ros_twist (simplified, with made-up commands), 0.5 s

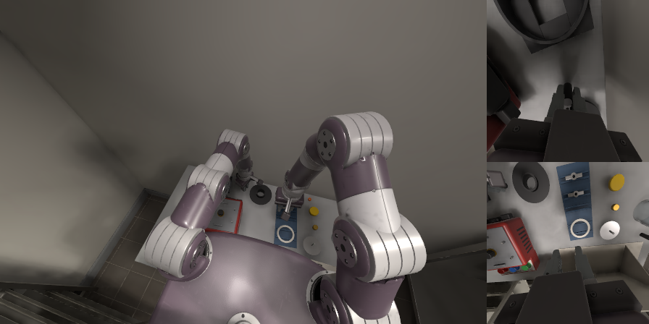R 336 -58 252, -1 0 -100, 10 -99 0, 28. L 491 151 43, 1 0 -100, 92 -40 1, 17. Base. Camera 15 21 965, 56 16 -81, 28 -96 0

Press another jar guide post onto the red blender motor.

right_twist: {linear: {x: 0.000, y: 0.000, z: 0.000}, angular: {x: 0.00, y: 0.00, z: 0.00}}
right_gripper: {position: 0.028}
left_twist: {linear: {x: -0.090, y: 0.059, z: 0.211}, angular: {x: 0.00, y: 0.01, z: -0.58}}
left_gripper: {position: 0.000}
cmd_vel: {linear: {x: 0.000, y: 0.000}, angular: {z: 0.000}}
